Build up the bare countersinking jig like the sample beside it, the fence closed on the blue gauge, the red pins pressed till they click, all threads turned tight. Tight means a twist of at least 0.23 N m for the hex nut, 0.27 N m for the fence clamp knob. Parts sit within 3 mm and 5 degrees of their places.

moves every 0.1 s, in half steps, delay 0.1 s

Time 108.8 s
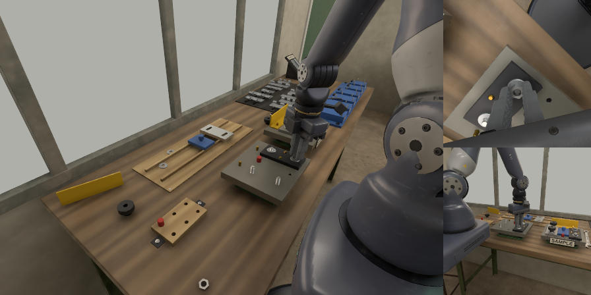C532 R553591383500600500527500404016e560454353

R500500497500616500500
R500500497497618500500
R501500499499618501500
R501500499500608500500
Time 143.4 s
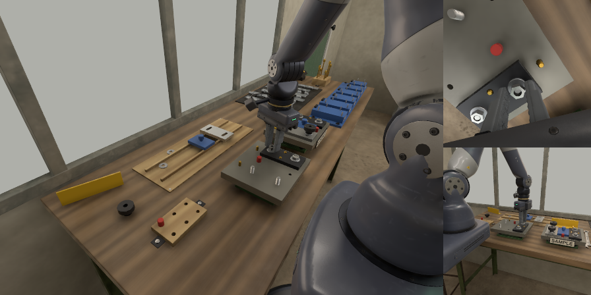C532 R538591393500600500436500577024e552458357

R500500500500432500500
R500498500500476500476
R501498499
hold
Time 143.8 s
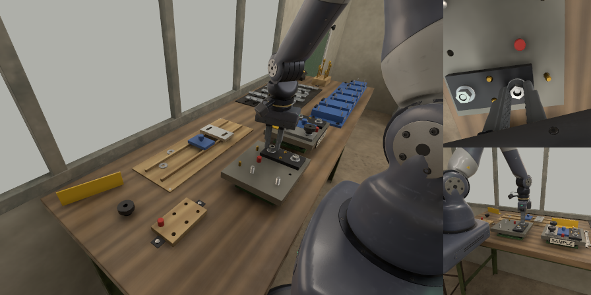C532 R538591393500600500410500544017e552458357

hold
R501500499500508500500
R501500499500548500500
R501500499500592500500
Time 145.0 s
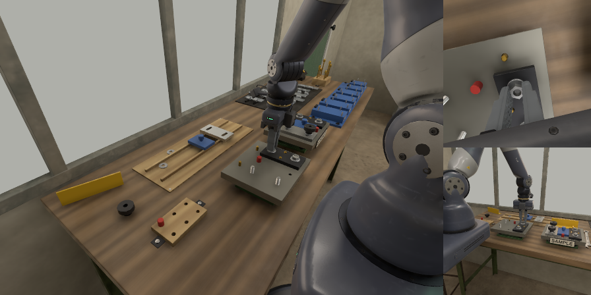C532 R538591393500600500561500579016e552458357

R503500497501616499500
R503500497500616500500
R501500496500618500500
R501500496499618499500
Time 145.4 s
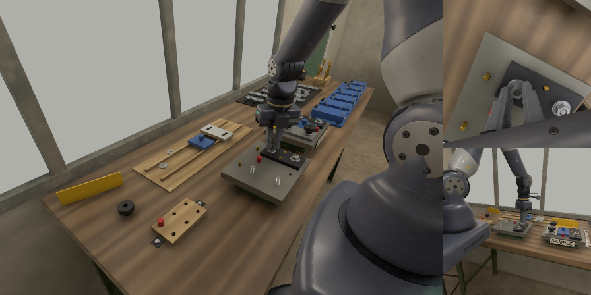C532 R538591393500600500600500504016e552458357

R501500496500616500500
R500500497500614500500
R500500497500616500500
R500500497500618500500
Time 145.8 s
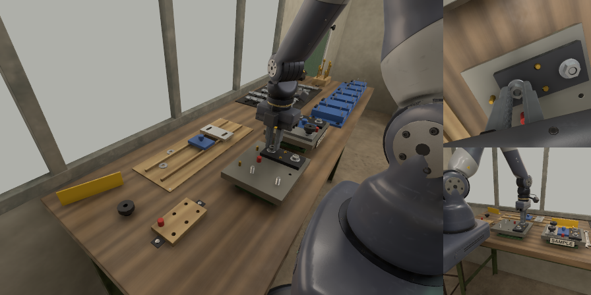C532 R538591393501600500567499426016e552458357

R500500497500616500500
R500500497500616500500
R500500497500616500500
R500500497500616500500
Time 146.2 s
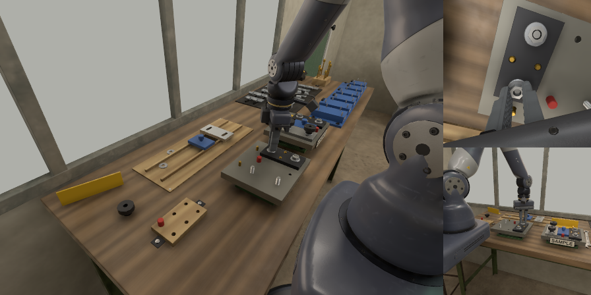C532 R538591393500600499486499401016e552458357

R500500497500616500500
R500500497500608500500
R500500497500568500500
hold
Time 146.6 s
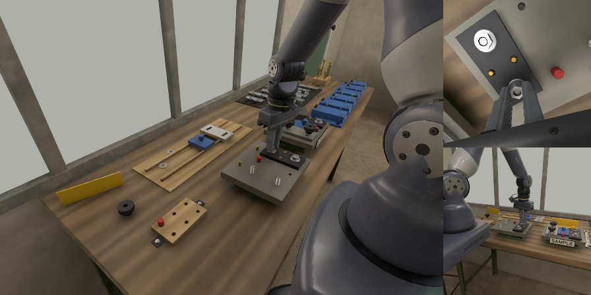C532 R538591393500600499419500441016e552458357

R501500499500504500500
hold
R500500500500500500510
R500500500500500500508
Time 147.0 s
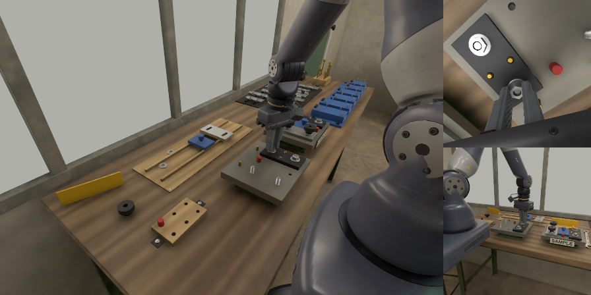C532 R538591393500600499416500445016e552458357

hold
hold
R501498499500490500500
R501498499500450500500
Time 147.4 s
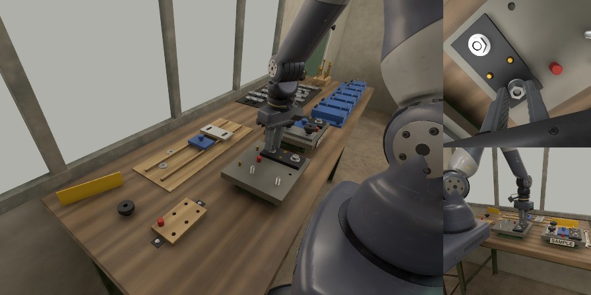C532 R538591393500600499417500444024e552458357

R500500500500408500500
R500500500500388500500
R500500500500384500500
R501498499500386500500
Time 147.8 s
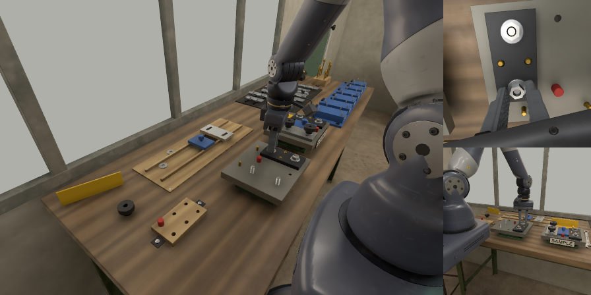C532 R538591393500600499470499405024e552458357

R501498499499384501500
R500500500499384501500
R500500500500384500500
R501500499500384500500
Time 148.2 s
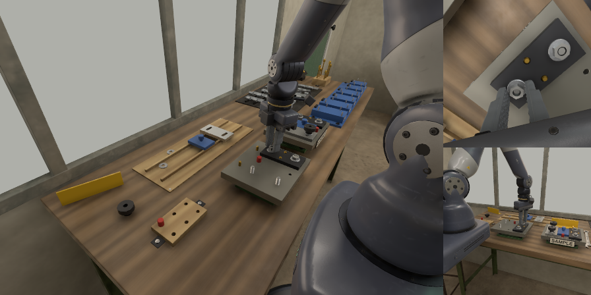C532 R538591393500600499553499416024e552458357

R501498499500384500500
R500500500500384500500
R500500500499384501500
R501500499499386501500
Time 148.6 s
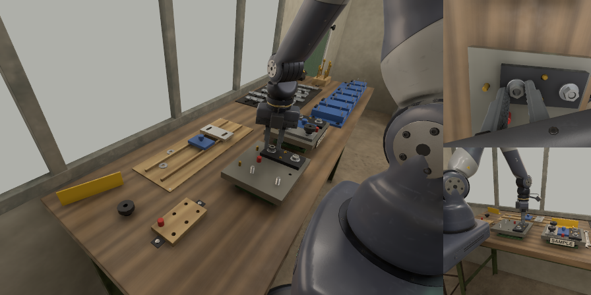C532 R538591393501600500599499487024e552458357

R501498499500384500500
R500498500500384500500
R500500500500382500500
R500500500500384500500
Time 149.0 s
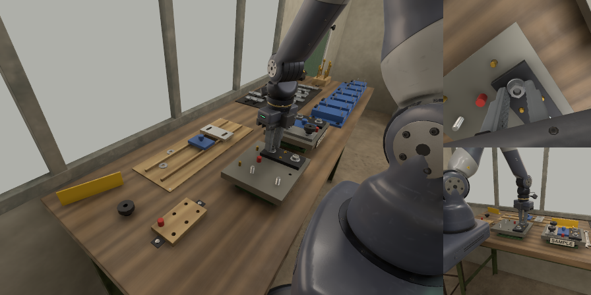C532 R538591393501600500574500567024e552458357

R501500499500382500500
R501498499500382500500
R501498499500384500500
R500500500500384500500
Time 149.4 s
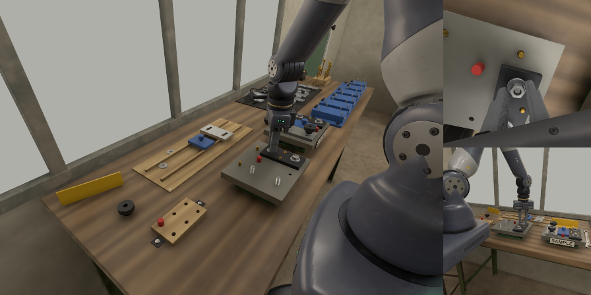C532 R538591393501600500495500600024e552458357

R500500500500384500500
R500500500500384500500
R501498499500392500500
R501500499500434500500
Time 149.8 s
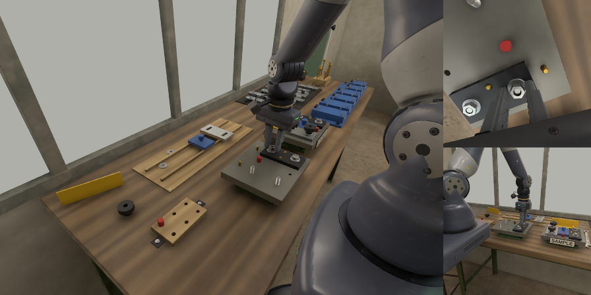C532 R538591393500600500421500561024e552458357

R500500500500476500476
hold
hold
hold
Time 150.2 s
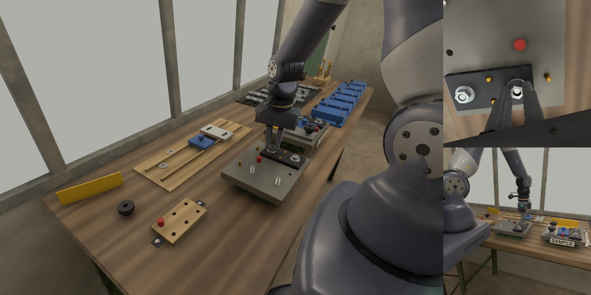C532 R538591393500600500410500544016e552458357

R501498499500508500500
R501498499500548500500
R501498499500592500500
R501498499500614500500
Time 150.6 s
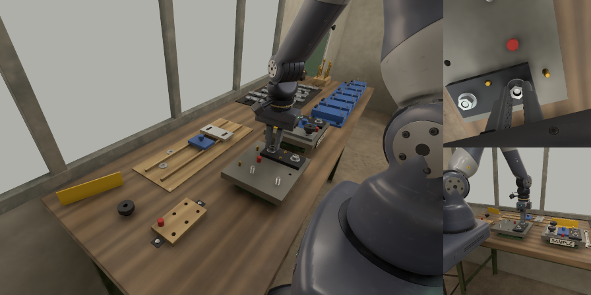C532 R538591393500600500424500565016e552458357

R501498499500616500500
R501498499500614500500
R501498499500616500500
R501498499500618500500
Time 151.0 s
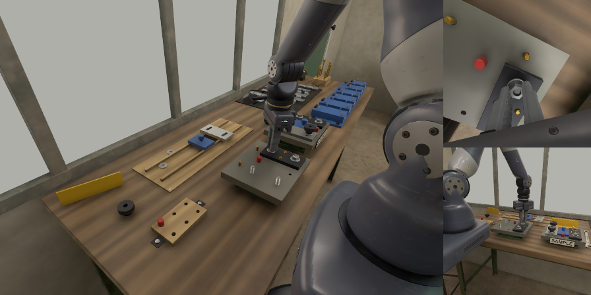C532 R538591393500600500500500600016e552458357

R501498499500616500500
R501498499500614500500
R501498499500616500500
R501498499500618500500
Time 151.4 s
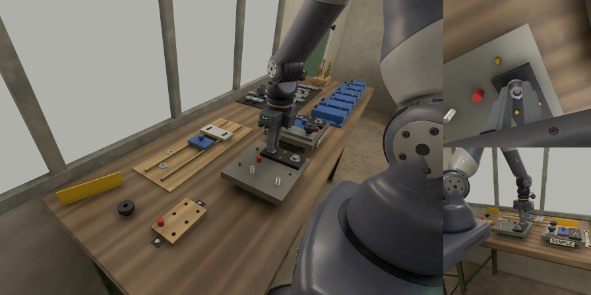C532 R538591393501600500577500564016e552458357

R501498499500616500500
R501498499500616500500
R501498499500616500500
R500498497500616500500
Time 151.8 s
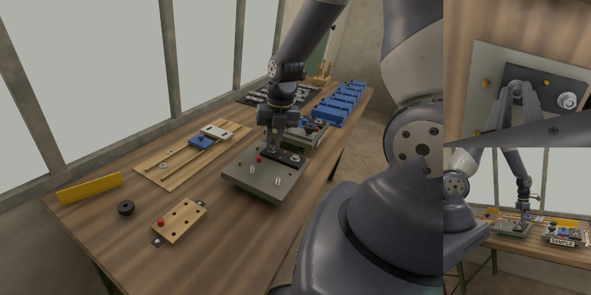C532 R538591393500600499598500482016e552458358

R500498497500616500500
R500498497500616500500
R500498497500614500500
R500498497499616499500
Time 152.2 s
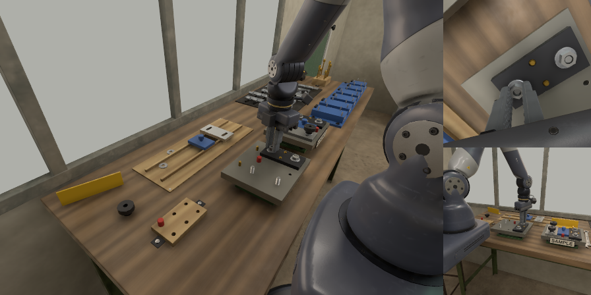C532 R538591393500600499549500413016e552458358

R500498497499616499500
R500498497500616500500
R500498497500618500500
R501498499500616500500
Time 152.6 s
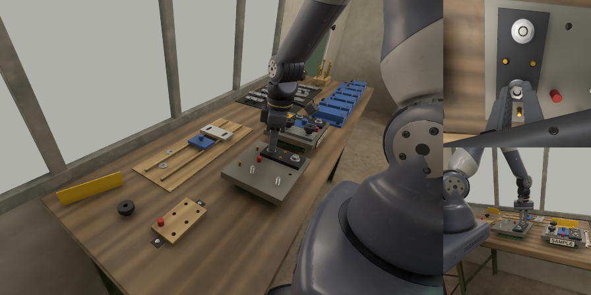C532 R538591393500600499465499406016e552458358

R501498499500608500500
R501498499500568500500
hold
hold
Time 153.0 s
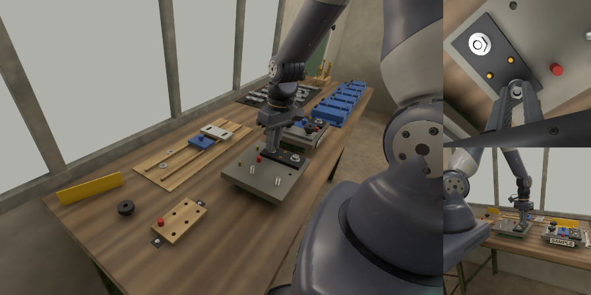C532 R538591393500600499417499445016e552458358

R500498497500500500500
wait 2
R501498499500500500510
R501498499500500500508
hold
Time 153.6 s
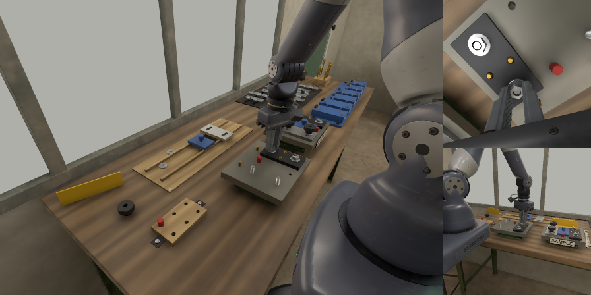C532 R538591393500600499416499445021e552458358

hold
R500500500500492500500
R500500500500452500500
R500500500500408500500
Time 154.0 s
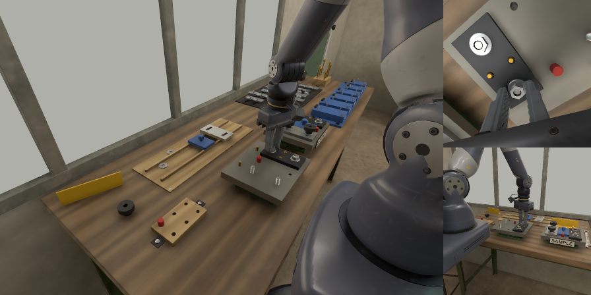C532 R538591393500600499420499440024e552458358

R501500499500388500500
R500498497500384500500
R499498499500382500500
R500500500500384500500
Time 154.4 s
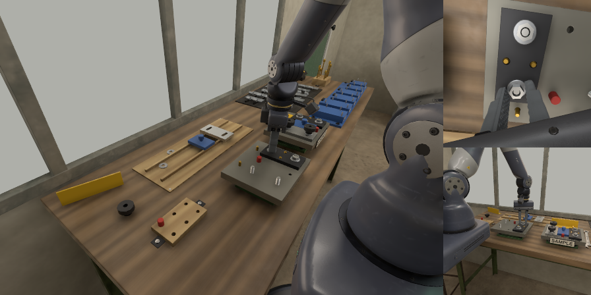C532 R538591393500600499491499400024e552458358

R503500500500384500500
R501500499499384501500
R500498500499384501500
R500498500500384500500
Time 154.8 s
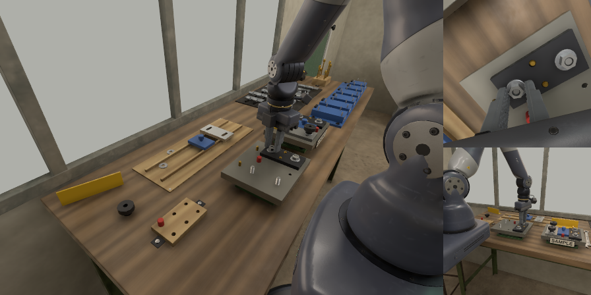C532 R538591393500600499570499429024e552458358

R500500500500384500500
R501500499500382500500
R501500499500384500500
R501498499500384500500
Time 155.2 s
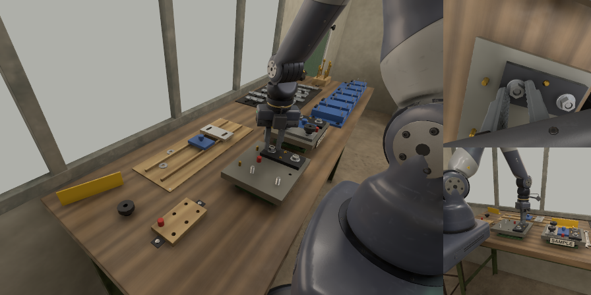C532 R538591393501600500600499508024e552458358

R500498500500382500500
R500500500500382500500
R500500500500386500500
R501500499500384500500
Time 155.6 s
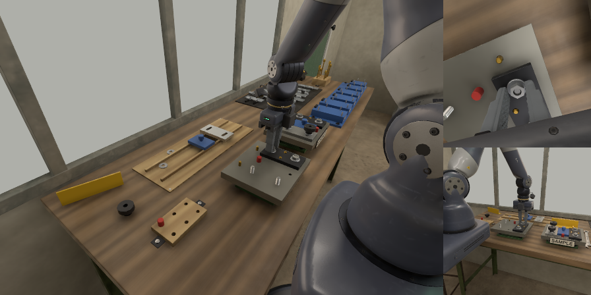C532 R538591393501600500558500582024e552458357

R501498499500384500500
R500498500500384500500
R500500500500384500500
R500500500500382500500
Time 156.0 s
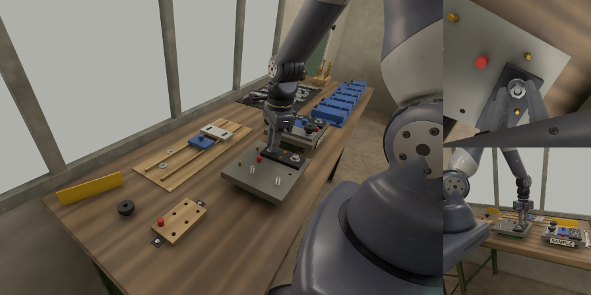C532 R538591393500600500474500597024e552458357

R501500499500384500500
R501498499500394500500
R500498500500432500500
R500500500500474500476
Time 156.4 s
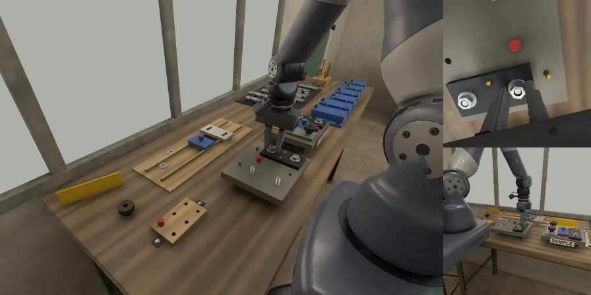C532 R538591393500600500413500549024e552458357

hold
hold
hold
R501498499500508500500
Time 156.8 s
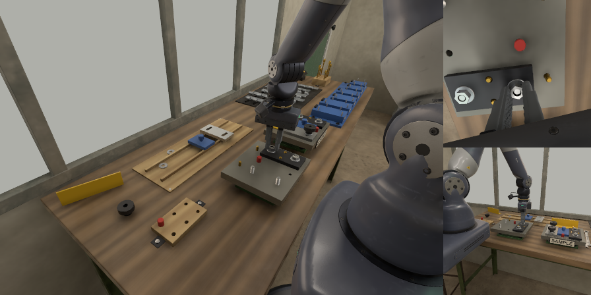C532 R538591393500600500410500544016e552458357

R501500499500550500500
R501500499500592500500
R501500499500610500500
R501500499500616500500
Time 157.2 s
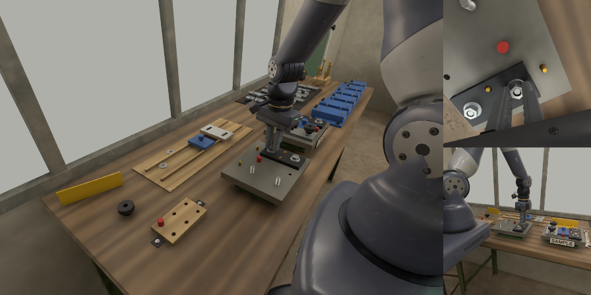C532 R538591393500600500440500580016e552458357

R501500499500616500500
R501500499500616500500
R501500499500616500500
R501500499500618500500
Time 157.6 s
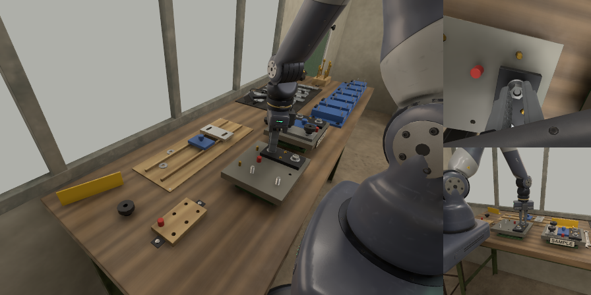C532 R538591393500600500522500598016e552458358

R503500497500618500500
R503500497500616500500
R503500497500616500500
R503500497500618500500
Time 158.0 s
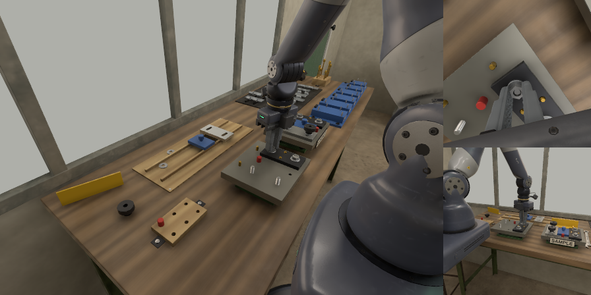C532 R538592393501600500589500546016e552458358

R501500496500616500500
R501500496500616500500
R500500497500616500500
R500500497500616500500
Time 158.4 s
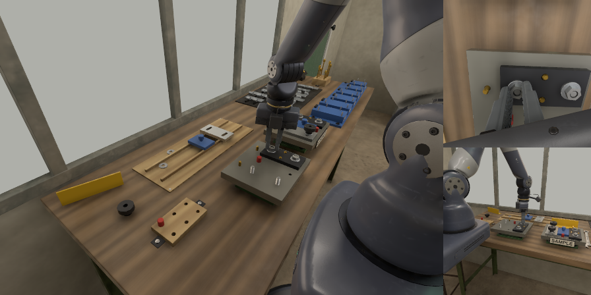C532 R538592393501600500592499462016e552458358

R500500497500618500500
R500500497500618500500
R500500497500616500500
R500500497500616500500
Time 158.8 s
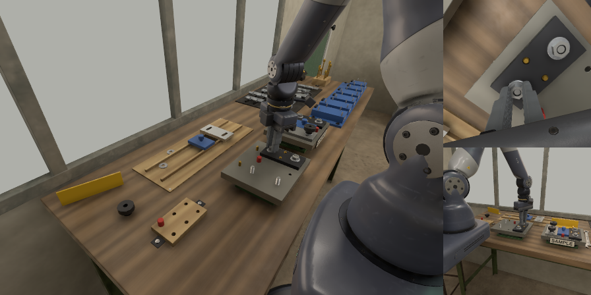C532 R538592393501600500529499404016e552458358

R500500497500616500500
R500500497500616500500
R500500497500616500500
R500500497500608500500
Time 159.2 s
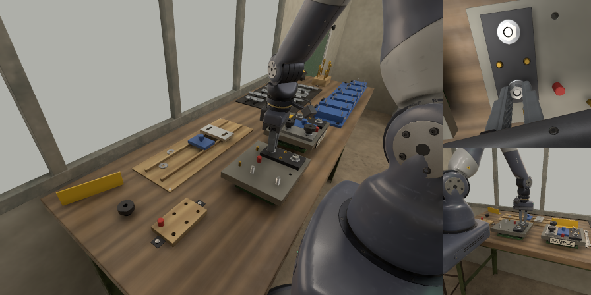C532 R538592393500600499446500416016e552458358

R500500497500568500500
R501498499500524500500
R501498499500504500500
hold
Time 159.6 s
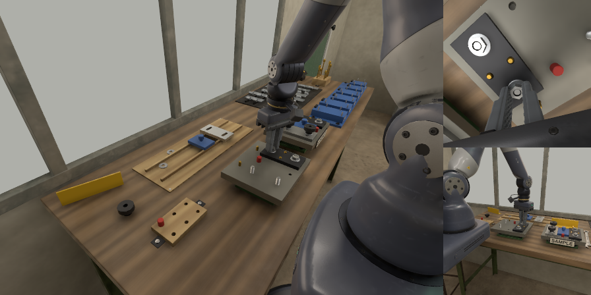C532 R538592393500600499417500445016e552458358

R501498499500500500510
R499498499500500500508
R500498500
R500500500
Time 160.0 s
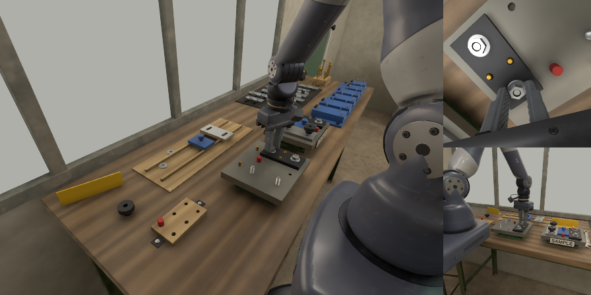C532 R538592393500600499416500445024e552458358

R500500500500492500500
R500500500500454500500
R501500499500412500500
R501500499500392500500
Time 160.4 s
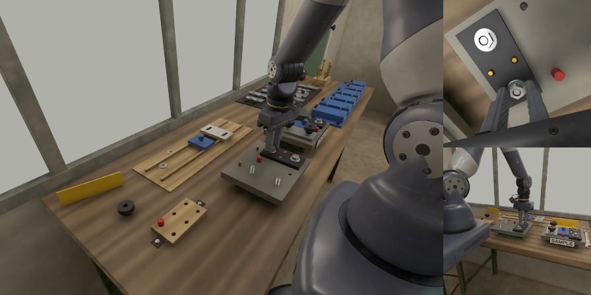C532 R538592393500600499432500427024e552458358

R500498500499390501500
R500498500499388501500
R501500499500388500500
R501500499500388500500
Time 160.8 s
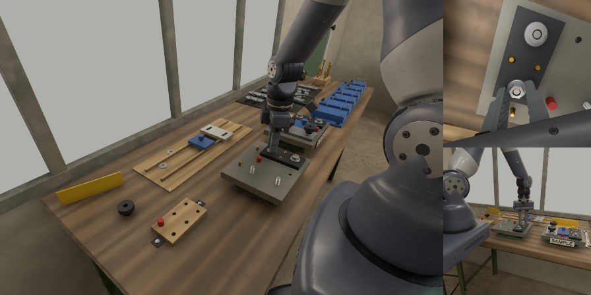C532 R538592393500600499508499400024e552458358

R500498500499388501500
R500498500499388501500
R501500499500388500500
R501500499500388500500
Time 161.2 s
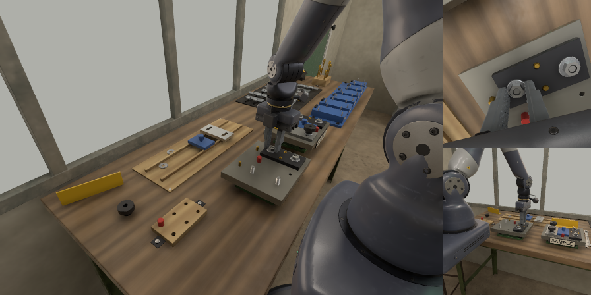C532 R538592393501600499580499440024e552458358

R500500500500390500500
R500500500500390500500
R501500499499388501500
R501498499499388501500
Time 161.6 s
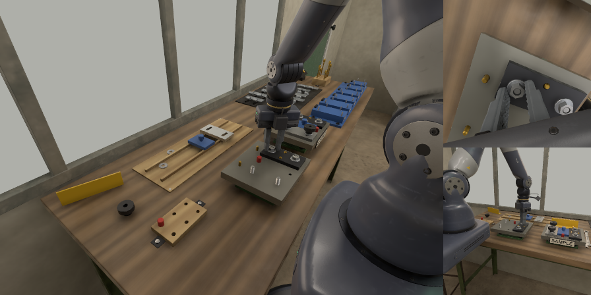C532 R538592393501600500598499518024e551458358

R500498500500388500500
R500500500500388500500
R500500500500388500500
R501498499500388500500
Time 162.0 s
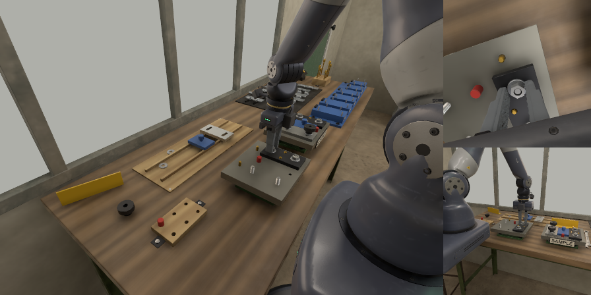C532 R538592393501600500552500586024e551458358

R501498499500396500500
R500500500500434500500
R500500500500478500476
hold
